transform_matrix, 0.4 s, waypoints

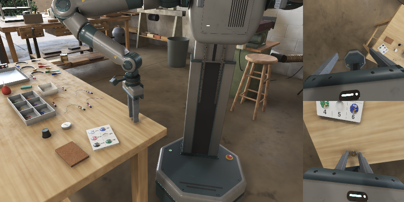R 277 -363 17, 0 0 -100, -81 -59 0, 40. L 625 -61 515, 0 0 -100, 0 -100 0, 128. Camera 1065 -150 528, -87 -14 -47, -17 99 1
right matrix: 0.592 -0.806 -0.005 0.277 -0.806 -0.592 0.000 -0.363 -0.003 0.004 -1.000 0.017; gripper: 0.040
left matrix: 1.000 0.001 -0.001 0.625 0.001 -1.000 0.002 -0.061 -0.001 -0.002 -1.000 0.515; gripper: 0.128

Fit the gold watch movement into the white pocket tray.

right matrix: 0.592 -0.806 -0.005 0.277 -0.806 -0.592 0.001 -0.363 -0.003 0.003 -1.000 0.011
left matrix: 1.000 0.001 0.000 0.625 0.001 -1.000 0.001 -0.061 0.000 -0.001 -1.000 0.515
